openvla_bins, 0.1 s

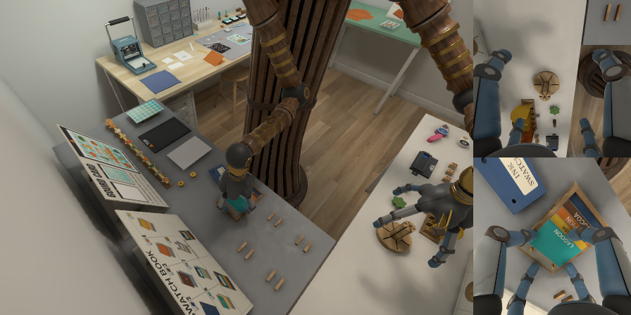R -3 172 917, -3 62 78, 71 56 -42, 89, tips 0 -54 179, 54 0 179, 0 55 179, -54 0 179. L 536 201 687, -3 62 78, -100 -1 -3, 195, tips 0 110 179, 110 0 179, 0 -110 179, -110 0 179. Base. Camera 859, 3 -62 -78

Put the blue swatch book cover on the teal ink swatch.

128 125 125 128 129 130 117 128 127 128 128 128 128 128 128 128 128 128 128 128 128 128 128 128 128 255 128 128 128 128 128 128 128 128 128 128 128 128 128 128 128
